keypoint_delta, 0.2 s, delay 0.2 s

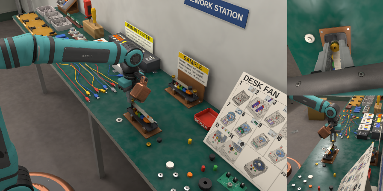R -54 753 984, 0 100 0, 75 0 66, 17. Camera 1639, 0 60 80, 100 0 0

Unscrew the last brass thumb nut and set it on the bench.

R500500500532501505468501495
